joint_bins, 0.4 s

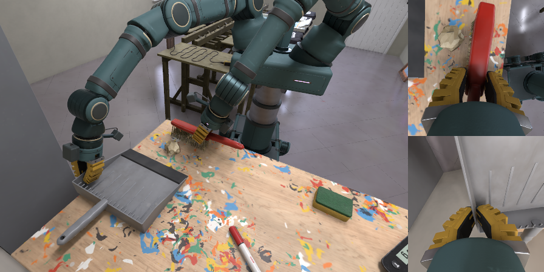R joints 28 77 5 37 -25 39 -3, 736 -465 842, 33 -8 -94, 23 97 0, 1. L joints -34 74 -8 83 24 30 85, 501 -206 878, -10 -36 -93, -96 27 0, 31. Torso joints 190. Camera 1030 -90 1323, -75 -16 -64, -26 96 7

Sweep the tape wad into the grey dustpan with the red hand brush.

128 128 128 128 128 128 128 0 129 133 128 121 128 130 128 15 128
